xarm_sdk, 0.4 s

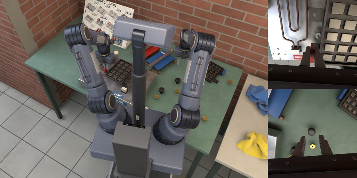R 547 -162 987, 0 0 -100, 7 -100 0, 34. L 412 293 991, 0 0 -100, -36 -93 1, 10. Base. Camera -560 -105 2096, 60 14 -79, 21 -98 -1
right.set_servo_cartesian([547.5, -162.0, 987.3, 180.0, -0.3, 4.2])
right.set_gripper_position(260)
left.set_servo_cartesian([412.5, 292.6, 990.9, 179.7, 0.2, -21.1])
left.set_gripper_position(75)
base.move(0.0, 0.0, 0.0)

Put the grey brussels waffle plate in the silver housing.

right.set_servo_cartesian([547.4, -161.4, 987.4, 180.0, -0.3, 4.2])
left.set_servo_cartesian([420.5, 347.0, 995.0, 179.2, -0.3, -17.9])
left.set_gripper_position(4)
base.move(-0.1, 0.0, 0.0)
